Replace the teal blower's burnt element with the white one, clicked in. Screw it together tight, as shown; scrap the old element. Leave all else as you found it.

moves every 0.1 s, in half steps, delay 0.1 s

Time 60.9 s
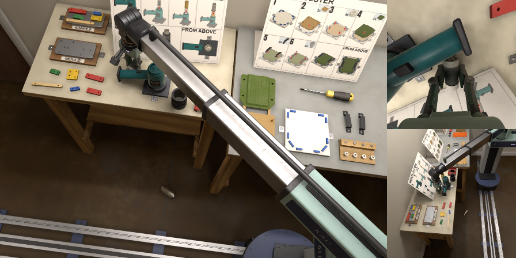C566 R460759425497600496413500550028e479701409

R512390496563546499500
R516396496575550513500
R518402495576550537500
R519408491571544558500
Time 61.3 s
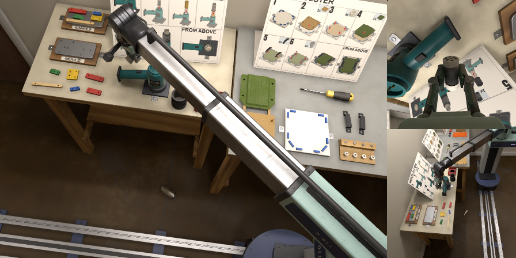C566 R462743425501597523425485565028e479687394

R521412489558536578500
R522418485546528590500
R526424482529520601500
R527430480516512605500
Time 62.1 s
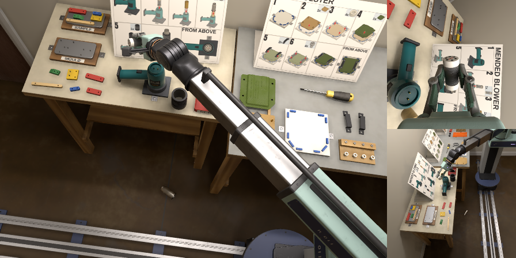C566 R469719420444555562495424564028e517688366

R532470481474488571500
R532478481470484567500
R533484479464480568500
R535490477458474569500
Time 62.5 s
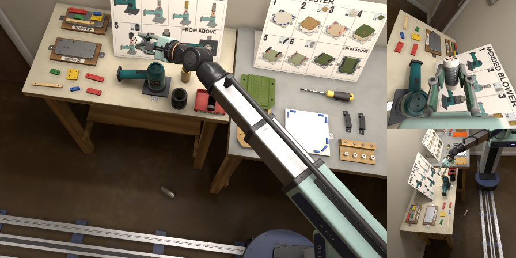C566 R473714416422535551520436574028e533693367

R537500474448468571500
R538510472442464571500
R538532472439460566500
R537550474442460557500
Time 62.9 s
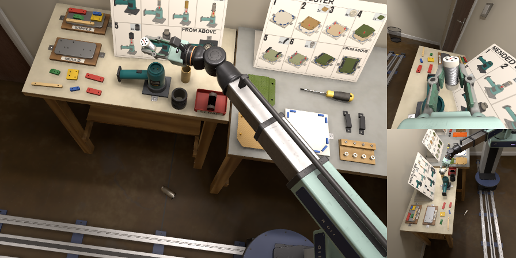C566 R479714412406514532526467591028e545704373

R526558482457470539500
R515554490473482522500
R505538495
hold
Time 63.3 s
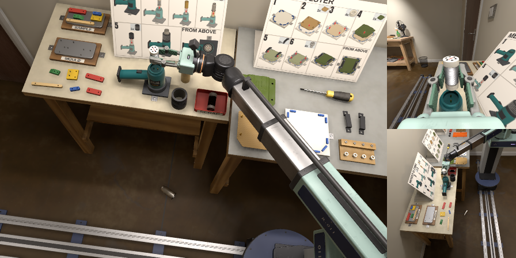C566 R483722409401495513514498599028e552720380

hold
hold
hold
R500498500500504498500
R500498500499510496500
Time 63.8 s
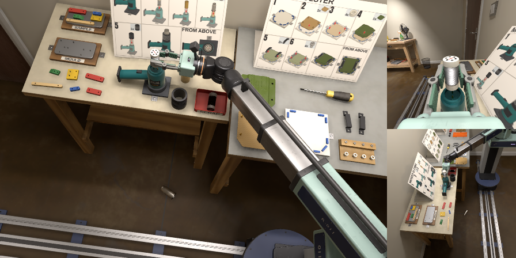C566 R484725409401494512512500599028e552723380

R498496500497520492500
R498496500495530491500
R496494501492544487500
R496494499491556483500
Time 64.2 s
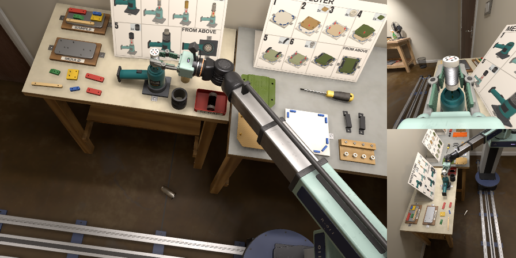C566 R484724409402497521521501598028e551721376

R498492498491566481500
R500492498491570483500
R502492500494558487500
R502496500497542490500
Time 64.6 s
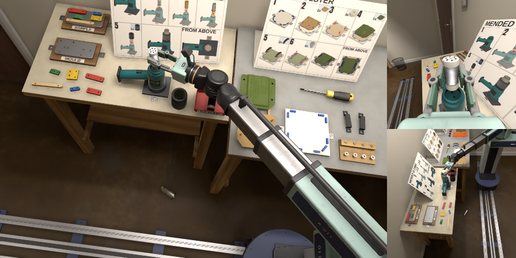C566 R483723409414507550551502586028e546715360

R502498502499528494500
R500498500499520496500
R500498500500516498500
R500498500500516498500
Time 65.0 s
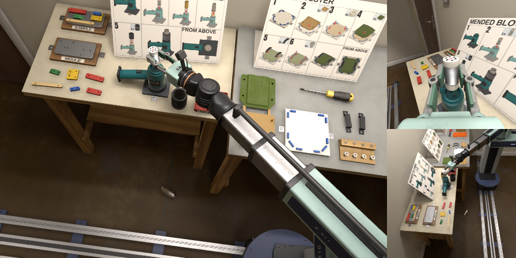C566 R483722409426512566567501574028e540712352

R498500500498516498500
R498502500497516496500
R500502500497516496500
R500496500499522496500
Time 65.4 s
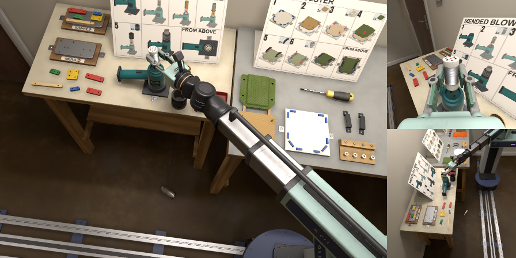C566 R483722409432513572573500568028e537711349

R500496500501534496500
R498494500501544496500
R500496502503554495500
R500496500503564495500
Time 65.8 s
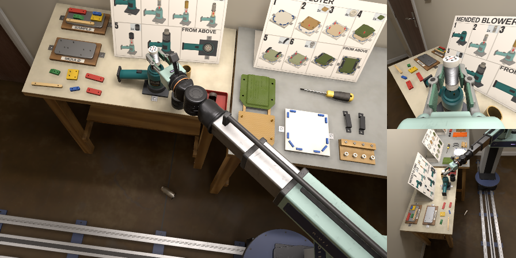C566 R483723409445516582583499556028e531710344

R500500500505572493500
R500502498505580495500
R500506498507584495500
R500506498512586496500
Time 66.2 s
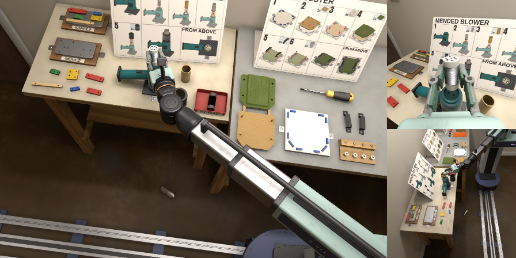C566 R483722409483514598598495517028e508711338

R499508496514588496500
R499510496518590495500
R499510494519592495500
R497512494521592495500
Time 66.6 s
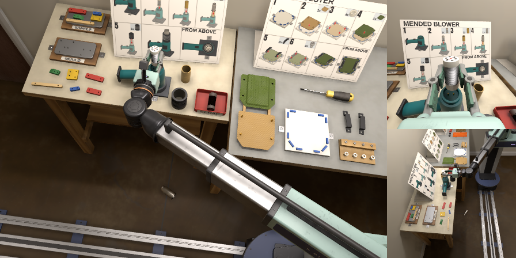C566 R483723409524508597597493476028e489715340

R497512494520584497500
R497512496518572497500
R498510498514556498500
R500506500512540498500
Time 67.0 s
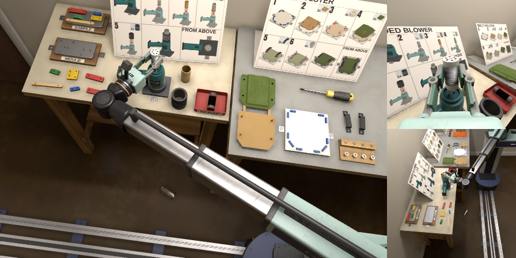C566 R483725408565497576576497435028e466722351

R498504500508526499500
R500502500
hold
hold
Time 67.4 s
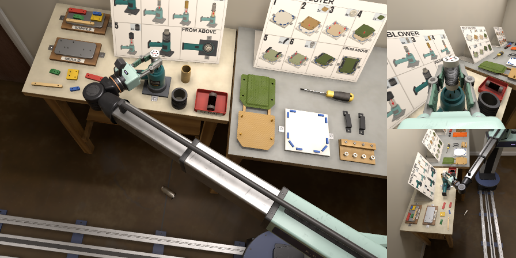C566 R483726408578493563563500422028e459725358

hold
R500512502
R500522502
R500530502
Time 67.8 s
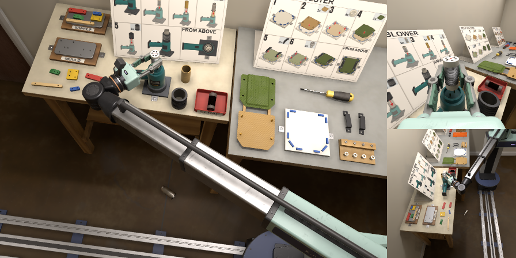C566 R483726408578493562562500422028e458726359

R500530500
R500526500
R500522500
R500514500
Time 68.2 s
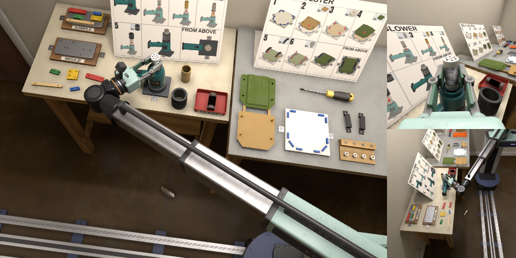C566 R483731408578493562562500422028e458730359

R500512500
hold
R500502500
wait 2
R500506500
R500510500
R500512500
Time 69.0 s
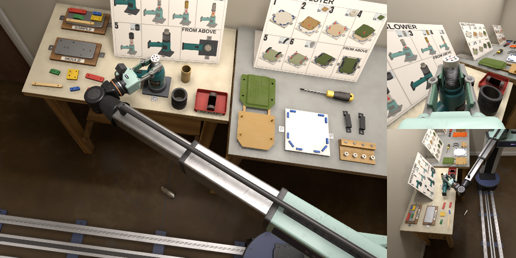C566 R483732408578493562562500422028e458731359

R500516502
hold
hold
R500510502
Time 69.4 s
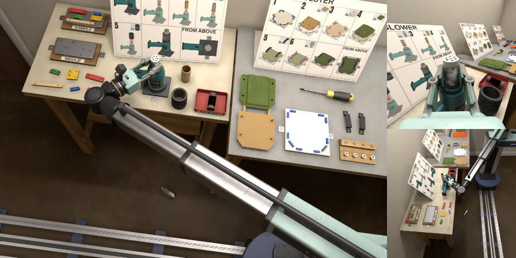C566 R482732408578492562562501422028e458732359

R500504500
R500502500
R500498500498500500500
hold
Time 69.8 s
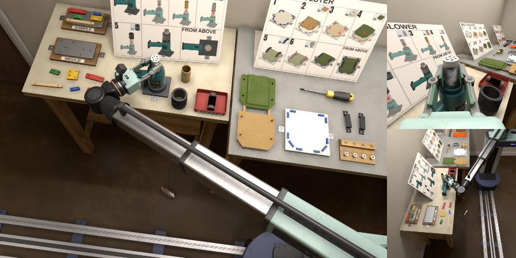C566 R483732408578493562562500422028e458732359

hold
hold
hold
R500498500498500500530
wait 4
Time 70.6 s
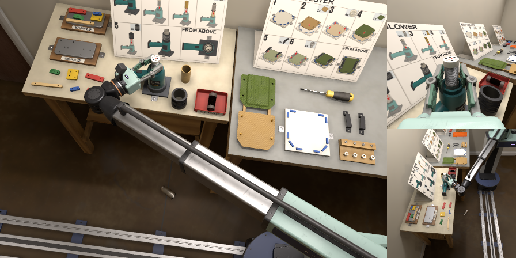C566 R483732408578493562562500422043e458731359

hold
R498500498
R488498490
R477494479500494500500
R472488462500478502500
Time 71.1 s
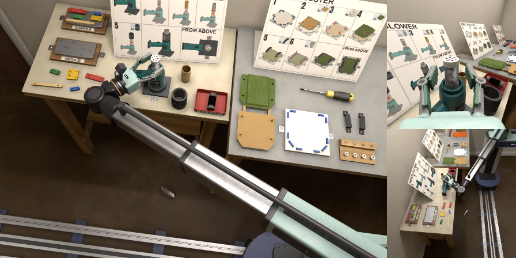C566 R482732408578493562562500422058e458731358

R476482447499456504500
R496480444497438505500
R515482451496424503500
R535488466498418502500
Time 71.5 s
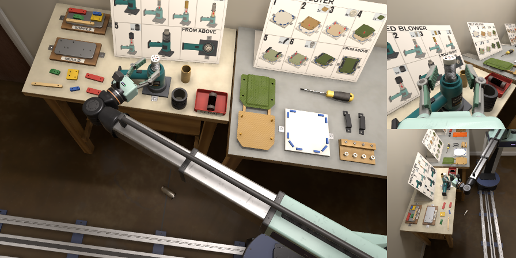C566 R478730401565495575576500434058e462728345

R547492477498416500500
R554496486496416501500
R562500495496416499500
R567506504491414497500
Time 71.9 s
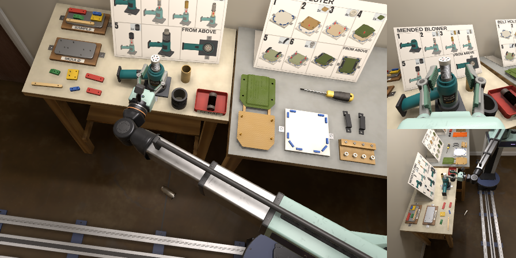C566 R485728397527496596596500473058e490725329

R570512510489414494500
R571518518484416490500
R570522522480420489500
R558522522480438489500
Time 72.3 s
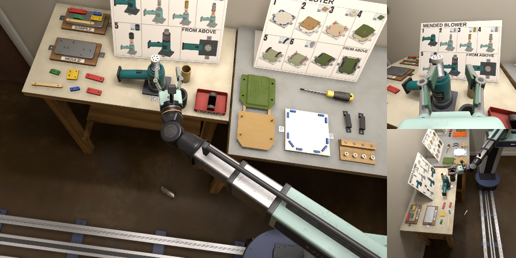C566 R496729399476502597597497524058e532722328

R543520518482456491500
R528516514487470492500
R520512513489476492500
R520510513489478494500
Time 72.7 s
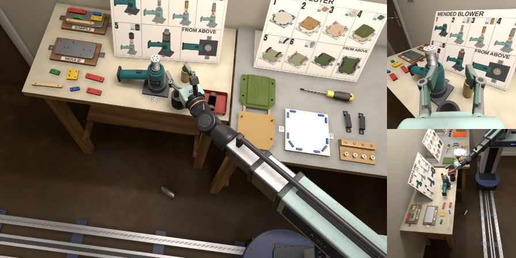C566 R503732401454512588588496547058e545720333

R518508513491478493500
R518510513489480494500
R520516515486482490500
R520516515486480490500
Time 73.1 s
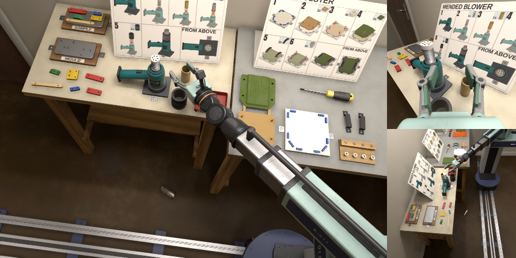C566 R506733403445518581582496557058e552717338

R519516517486480488500
R517514518484480488500
R517514518484480488500
R519518519482480487500
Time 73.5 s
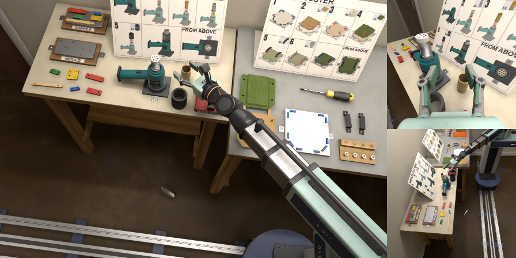C566 R508736406438528573575496566058e558715344

R525530529474474478500
R530542540467470471500
R529546544468476473500
R522542541475484480500
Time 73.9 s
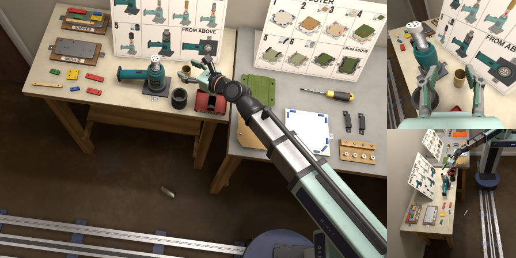C566 R512740410432543560565497576058e562711354

R512528525
R506514513
hold
hold
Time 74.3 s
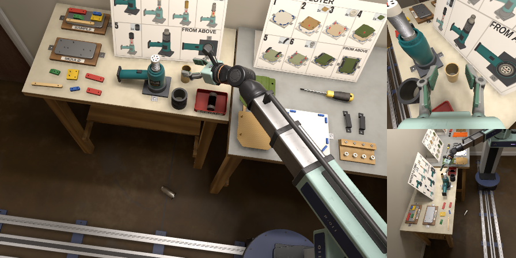C566 R515745415433555550560500580058e564710364

hold
R496518503
R491536505
R482560513
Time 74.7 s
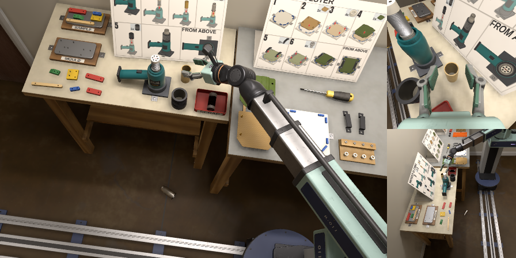C566 R515746415433555550560500580058e564711365

R474572518
R471564521
R471548521
R478526515
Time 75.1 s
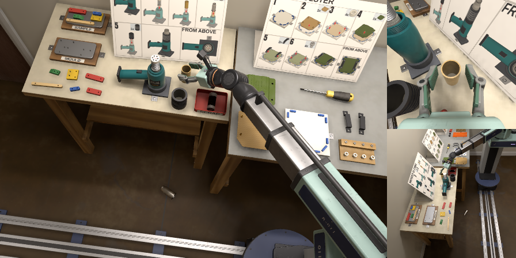C566 R511757418433555550560500580058e561719367

hold
hold
R500502500
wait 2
R500500500500500500460
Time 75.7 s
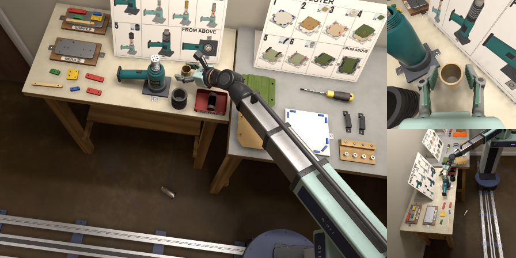C566 R509759419433555550560500580058e558722369

R500500500500500500460
R500500500500500500460
R500500500500500500460
R500500500500500500465
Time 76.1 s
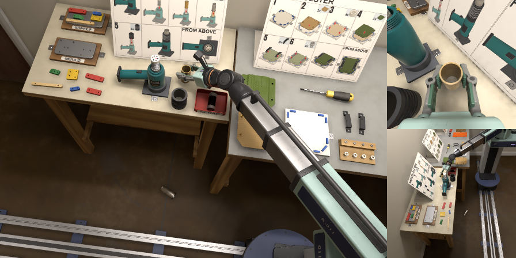C566 R509759419433555550560500580035e558722369

hold
R500492500
R500476500
R498448500
R494416499
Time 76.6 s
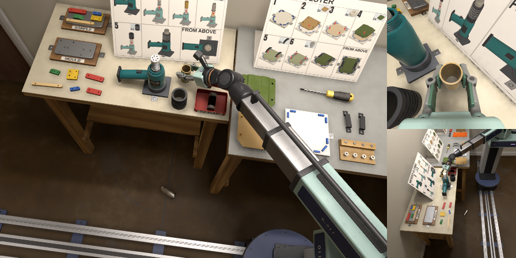C566 R509758419433555550560500580034e558721369

R487388496
R478370491
R470362488500498500500
R464360487
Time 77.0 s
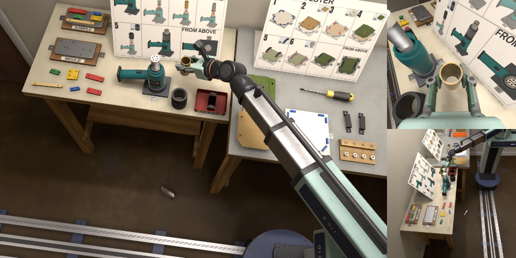C566 R507743419433555550560500580034e557708369

R455364484
R449366483502498502500
R438372479
R428378476
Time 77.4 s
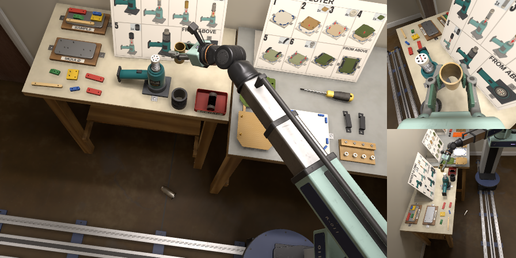C566 R501721416433555549559500581034e552689367

R419404472500498502500
R415440470
R423480473
R442512480
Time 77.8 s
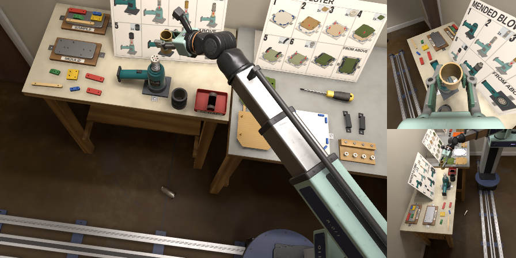C566 R489705412432555549558500581034e542676364

R466524489
hold
R496510499
hold
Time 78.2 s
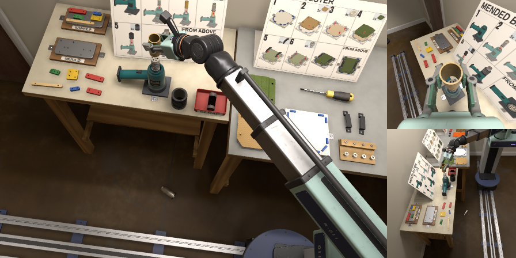C566 R481707410432554549558500581034e535678362

R500502500
hold
R500502500
R500512500
R500524500
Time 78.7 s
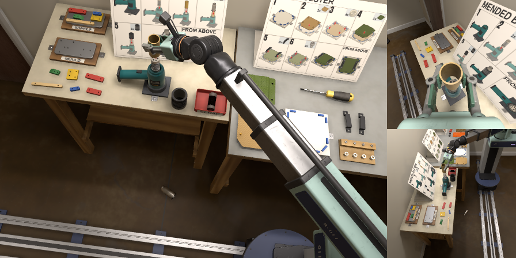C566 R481707410432554549558500581034e535678362

R500536500502500502500
R500542500
R500546500
R500550500500500500500
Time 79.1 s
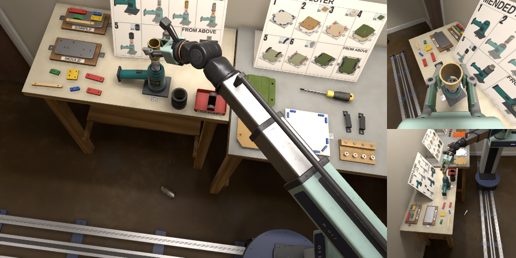C566 R481713410431554549558500581034e535682362

R500562500
R500574500
R500570500
R500560500
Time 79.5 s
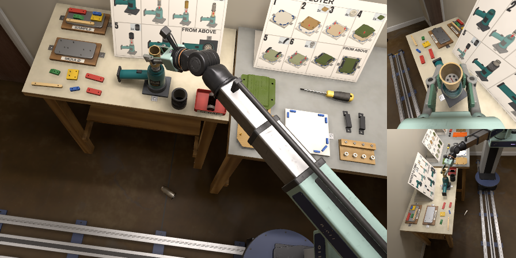C566 R481723410431554549558500581034e535690362

R500544500
R500532500
R502522500
hold
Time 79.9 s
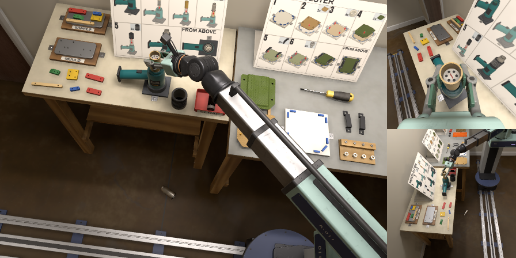C566 R481728410431553550558500581034e535697362

R500522500
hold
hold
hold
R498502500500500500523
